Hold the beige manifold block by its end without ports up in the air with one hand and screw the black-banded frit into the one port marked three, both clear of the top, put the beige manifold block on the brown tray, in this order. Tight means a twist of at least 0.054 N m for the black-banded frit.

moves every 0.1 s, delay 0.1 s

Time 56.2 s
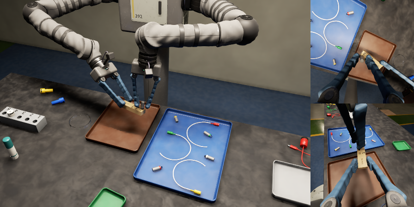C540 R473671457559559444446477419029e370617544 L488668450488597480401487500022e578607480

L500500500508431514500
L500500500508432514500
L500500500508432514500
L500501500509432514500
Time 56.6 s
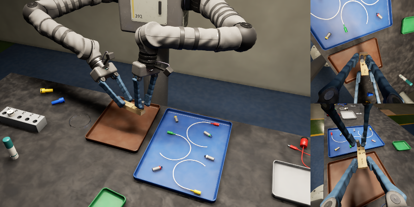C540 R473671457559559444446477419029e370617544 L488668450488597480428477434022e578614480

L500501500509431514500
L499500500509431514500
L499500500509431514500
L500500500509431514500
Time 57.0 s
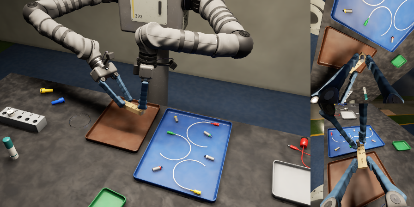C540 R473671457559559444446477419029e370617544 L488668450488597480512481403022e577621480

L500500500507443512500
L500500500504465507500
hold
hold
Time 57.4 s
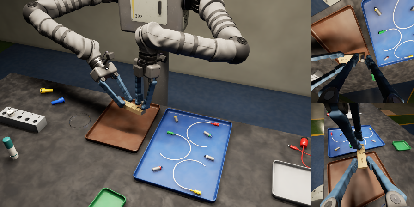C540 R473671457559559444446477419029e370617544 L488668450488597480567493426022e575628481

hold
hold
L500500500500500500478
hold
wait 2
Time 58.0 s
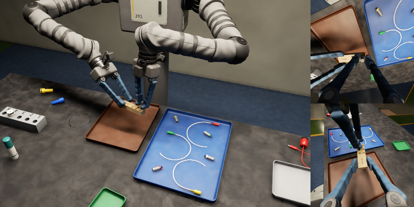C540 R473671457559559444446477419029e370617544 L488668450488597480568493427012e574628481

hold
hold
L500500500499512498500
L500500500496534493500
L500500500493554489500
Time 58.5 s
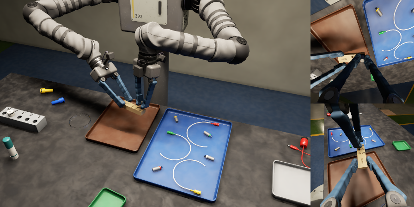C540 R473671458559559444446477419029e370617545 L488668450488597480566493426011e575627481

L500500500491565487500
L500500500491568486500
L500500500491568486500
L500500500491568486500
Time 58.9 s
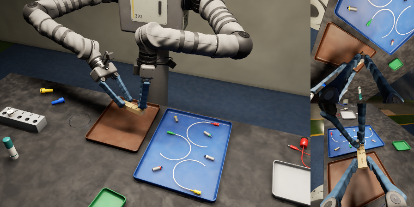C540 R473671457559559444446477419029e370617544 L488668450487597480503480402011e577621480

L500500500491569486500
L500500500491569485500
L500500500491569485500
L500500500490569486500
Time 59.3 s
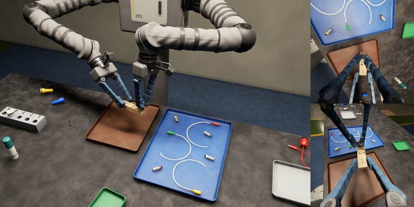C540 R473671457559559444446477419029e370617545 L488668450487597480428477434011e578613480

L500500500491569486500
L500500499491569486500
L500500499491568486500
L500500499491569486500
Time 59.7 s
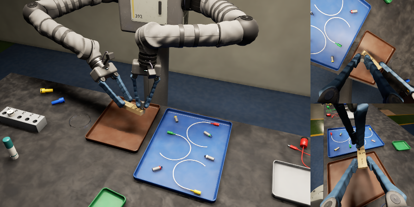C540 R473671457558559444446477419029e370617545 L488668450488597480401489510011e578607480

L500500500491569486500
L500500500491569486500
L500501500491569486500
L500500500491569486500
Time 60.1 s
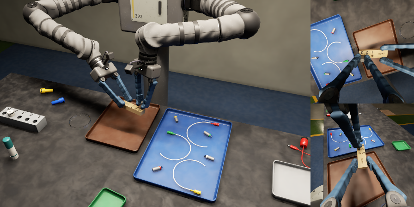C540 R472671457558559444445477419029e370617545 L488668450488597480439508579011e578601480

L499500500491569486500
L499500500491569486500
L499500500490569486500
L499501500491569486500
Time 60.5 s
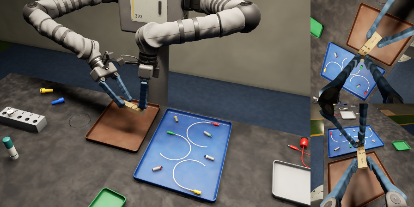C540 R473671457559559444446477419029e370617545 L489668450488597480507521598011e577595481

L499501500491569486500
L499500500491568486500
L500500500491569486500
L500500500491569486500
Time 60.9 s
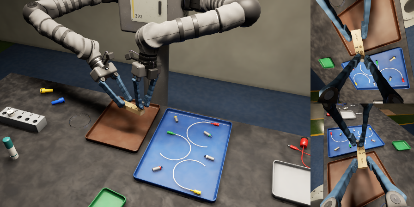C540 R472672458558559444446477419029e370617545 L488668449487597480578522558011e577590481

L500501501491569486500
L500501500491569486500
L500501501491569486500
L500500500492557488500
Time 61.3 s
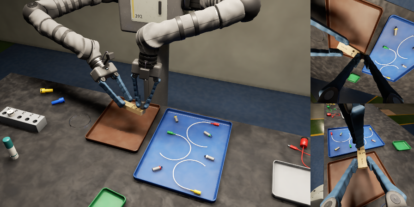C540 R473672458559559444446477419029e370617544 L488668450487597480595507471011e576586482

L500500500495535492500
hold
hold
hold
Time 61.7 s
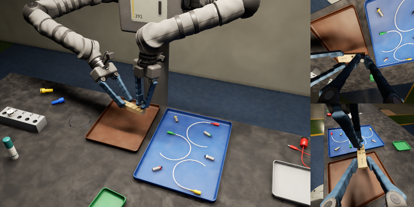C540 R473671458559559444446477419029e370617544 L488668450487597480569494428011e575584483

hold
L500501500500500500511
hold
hold
hold
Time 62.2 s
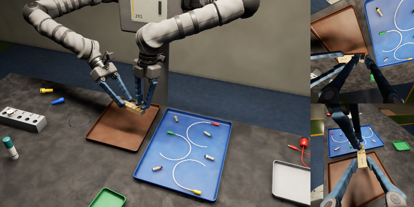C540 R473671457559559444446477419029e370617544 L488668450487597480569494428018e575584483

L500500500501488502500
L500499500504468506500
L500500500506449510500
L500500500508439513500
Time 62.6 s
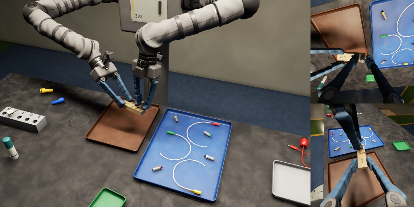C540 R473671457559559444446477419029e370617544 L488668450488597480578497437022e575584483

L500500500508436514500
L500500500508436514500
L499500500508435513500
L500500500508435513500
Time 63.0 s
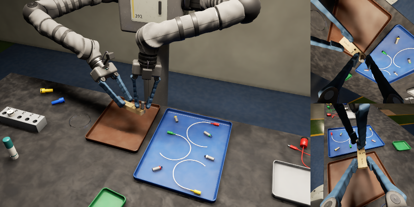C540 R473671457559559444446477419029e370617544 L488668450487597480598516515022e576588482

L500500500508435514500
L500500500508435514500
L500500500509435514500
L500500500509435514500
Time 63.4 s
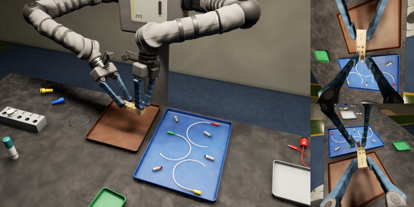C540 R473671457559559444446477419029e370617544 L488668450488597480556524579022e577592481

L500500500508435514500
L500500500508436513500
L500500500508436513500
L500500500509435513500
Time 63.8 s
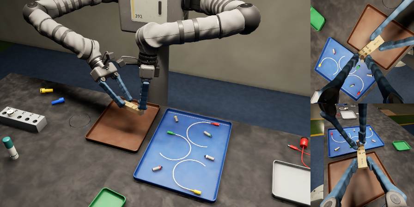C540 R473671457559559444446477419029e370617544 L488668450487597480491519598022e578597481

L500500500508435514500
L500500500508435514500
L500501500508435513500
L500500500508435513500
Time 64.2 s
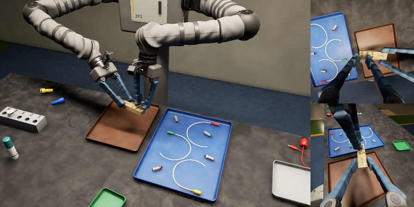C540 R473671457559559444446477419029e370617544 L488668450487597480418501557022e578603480

L500500500508435513500
L500500500508435514500
L500501500509435514500
L500500500509435514500
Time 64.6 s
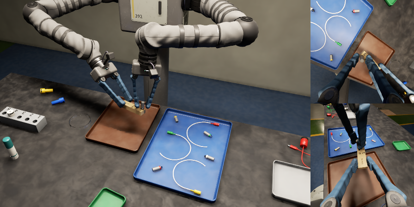C540 R473671458559559444446477419029e370617544 L488668450487597479401486494022e578608480

L500500500509435513500
L500500500508436513500
L500501500508436513500
L500501500508436513500
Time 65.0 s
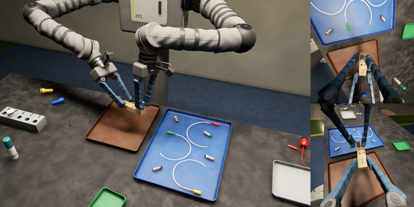C540 R473671457559559444446477419029e370617544 L488668450487597480445476420022e578615480

L500500500509435513500
L499500500509435513500
L499500500507446511500
L500500500504467507500
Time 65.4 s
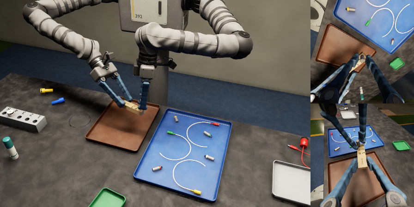C540 R473671457559559444446477419029e370617544 L488668450487597480519483403022e576622480

hold
hold
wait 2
L500500500500500500478
hold
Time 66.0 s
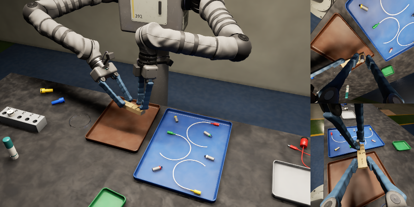C540 R473671457559559444446477419029e370617544 L488668450487597480538486409022e576625480

hold
hold
hold
hold
L500500500499511497500
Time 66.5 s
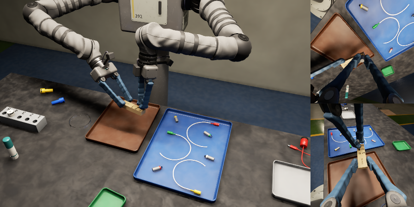C540 R473671457559559444446477419029e370617544 L488668450487597480538486409011e576625480

L500500500496532493500
L500500500493550490500
L500500500492560488500
L500500500492563487500
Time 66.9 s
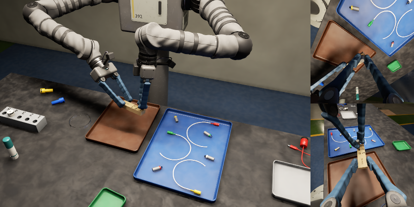C540 R473671457559559444446477419029e370617545 L488668450487597480510481402011e576622480

L500500500492564486500
L500500500491564486500
L500500500491564487500
L500500500491564487500
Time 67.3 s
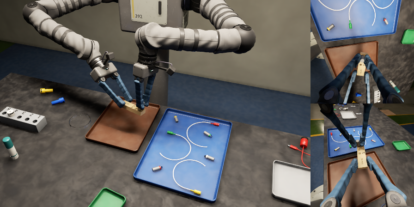C540 R473671457559559444446477419029e370617545 L488668450488597480446477419011e577615480

L500500500492564487500
L500500500492564487500
L500500500492565486500
L500500499491565486500
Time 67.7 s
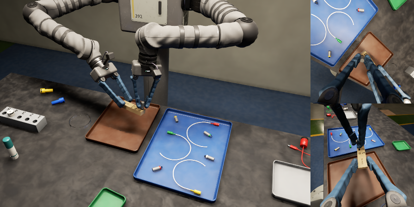C540 R473671457559559444446477419029e370617545 L488668450487597480402485491011e578608480

L500500499491565487500
L500500500491564487500
L500501500492564487500
L500500500491564487500
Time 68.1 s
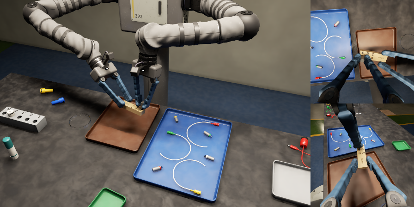C540 R473671457558559444446477419029e370617545 L488668449487597480422503563011e578602480

L499500500491564486500
L500500500491564486500
L499500500492564486500
L499501500492564487500
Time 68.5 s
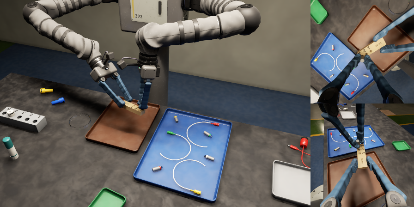C540 R473671457559559444446477419029e370617545 L488668450488597480488519597011e578597481

L499501500492565487500
L500500500492565487500
L499500500491565486500
L499500500491564487500
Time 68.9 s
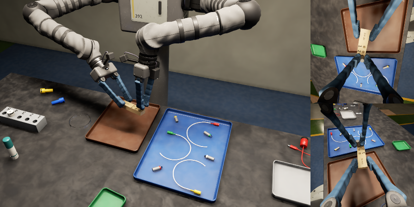C540 R473672458559559444446477419029e370617545 L488669449487597480561524576011e577592481

L499501500492564487500
L500500500492564487500
L500500500492564486500
L500500500491564486500
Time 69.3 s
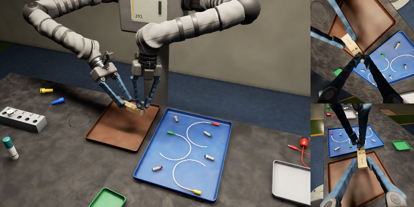C540 R473672458558559444446477419029e370617545 L488669449487597480598515510011e576588482

L500501501491565486500
L500501500493553489500
L500501500496533493500
hold
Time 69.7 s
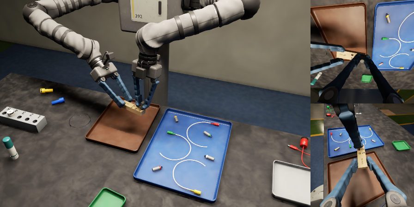C540 R473671457558559444446477419029e370617544 L488669449487597480581498441011e575584483

hold
L500500500
hold
L500500500500501500513
hold
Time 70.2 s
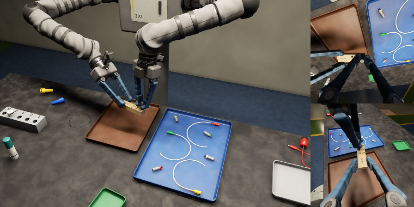C540 R473671457558559444446477419029e370617544 L488669449488597480573495432011e575584483

hold
hold
hold
hold
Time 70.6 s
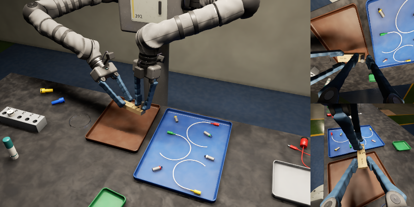C540 R473671457559559444446477419029e370617544 L488669449487597480572495431024e575584483

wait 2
L501493501500500500516
L502486503
L503475505
R499500500 L504469507
R497503502501500499500 L506469505498499503500
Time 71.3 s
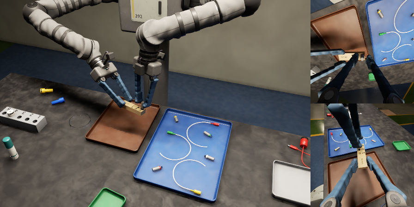C540 R473671457559559444446477419029e370617544 L489665450487597480572495431033e576582484

R495506504503500497500 L509474503496498507500
R492511508506500496500 L513481499492498512500
R489515509507500495500 L517486497490497516500
R487519511508500494500 L518488496488497518500
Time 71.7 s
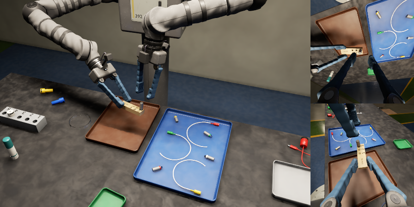C540 R471673459560559446445481418029e369617546 L492655451481595475574497432040e584579487

R487523511509500494500 L520489495488497519500
R488526510508500494500 L520489495488497519500
R490527509507500495500e496511507 L521489495488497520500
R491528508506500496500e498513506 L522488495488497520500
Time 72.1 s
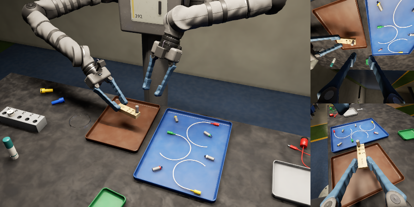C540 R467680462564560452445493417029e367620549 L498651450463585461576503435040e603586494

R492528506505500497500e499515505 L522488495488497519500
R495525504503500498500e501516503 L520489496489498517500
R498522502e502514502 L517491498491498513500
R499517501e502510500 L511494499494499508500
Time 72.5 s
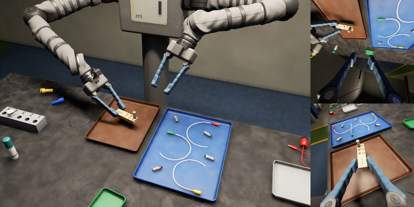C540 R464690464567560456444500417029e366625551 L505647448448568449577511437040e619596505

R500515500
R499511500
R500508500
R500506500
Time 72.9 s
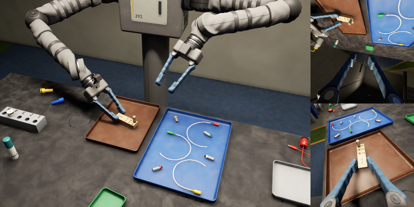C540 R464695465567560456444501417029e367628551 L508646448444562445576513437040e624599510

R500504500
hold
hold
R500501500501500499523
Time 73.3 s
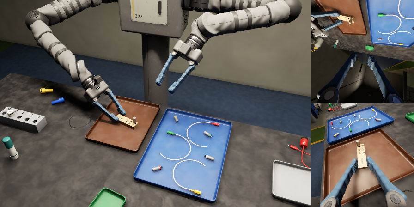C540 R464697465567560456444500417029e367629551 L508646448444562445576513437040e624599510

R500500500
hold
R499496501500500500500
R495480503
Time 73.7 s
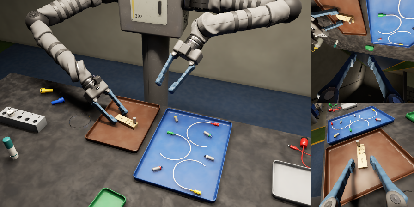C540 R464697465567560456444501417052e367629551 L508646448444562445576513437040e624599510

R490460507
R484447511
R481446514
R485462511
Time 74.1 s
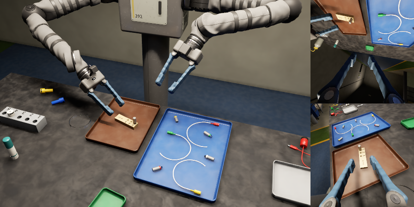C540 R461686467567560456444501417052e363623554 L508646448444562445576513437040e624599510

R492480506
hold
hold
hold
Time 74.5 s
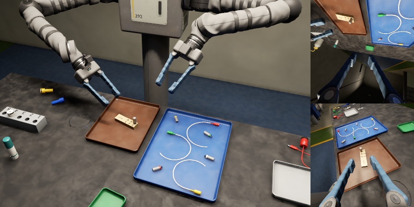C540 R457676469567560456444501417052e360618559 L508646448444562445576513437040e624600510

hold
hold
hold
hold
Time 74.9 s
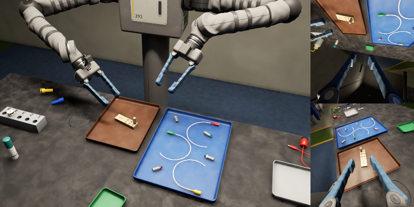C540 R457676469567560456444501417052e360618559 L508646448444562445576513437040e624599510

hold
hold
hold
